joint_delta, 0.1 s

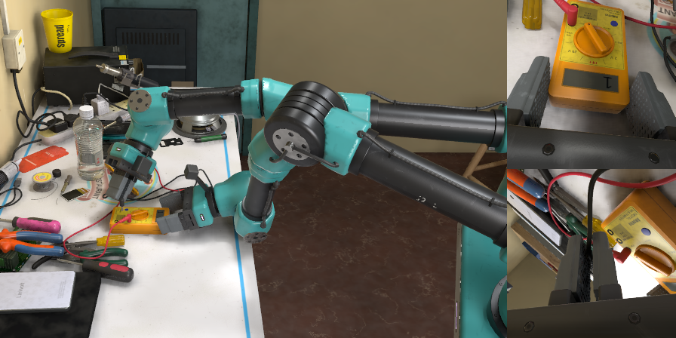R joints -9 87 16 25 65 31, 885 15 824, 17 69 -70, -46 -57 -68, 7. L joints -13 73 94 -142 68 -27, 782 -7 780, 90 29 -32, 30 -95 0, 69. Camera 305 1140 1636, 21 -84 -51, -96 -27 5

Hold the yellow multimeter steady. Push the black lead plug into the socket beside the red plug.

R500500501498501500493 L500499501500500500487
